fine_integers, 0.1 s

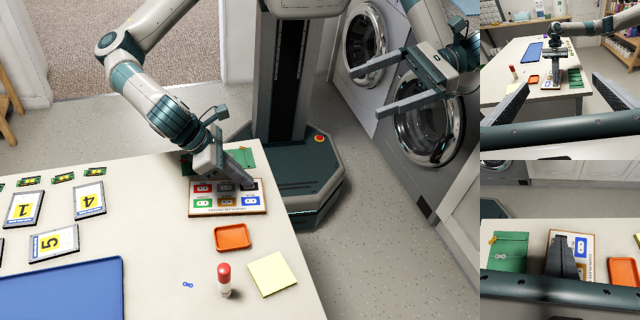R 633 -260 34, 4 61 -79, 100 -7 -1, 1. L 578 8 232, 7 -95 -31, -100 -9 4, 128. Camera 1232 -356 736, -69 9 -72, 12 99 1
63291,-26033,3372,-19126,-17751,-6517,67,57813,814,23203,15231,-13512,10686,12800

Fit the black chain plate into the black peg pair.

63619,-25929,3143,-19175,-17762,-6488,0,57898,763,23167,15228,-13510,10690,12800
